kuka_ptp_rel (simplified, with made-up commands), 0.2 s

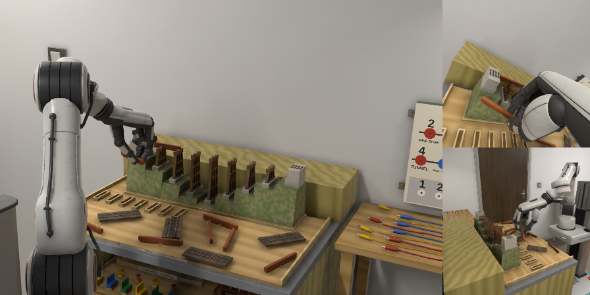R joints -36 18 91 -72 63 68, 688 271 1022, 22 -9 -97, 90 -36 24, 3, tips 21 54 176, 33 78 178, 8 78 177, -14 60 80, -31 59 72. Torso joints 428. Base. Camera -714 -717 1597, 85 43 -30, 46 -89 3

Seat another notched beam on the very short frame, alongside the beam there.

PTP_REL {A1 4.06, A2 -2.25, A3 1.54, A4 3.33, A5 -10.59, A6 -4.27}
GRIP(0.0)
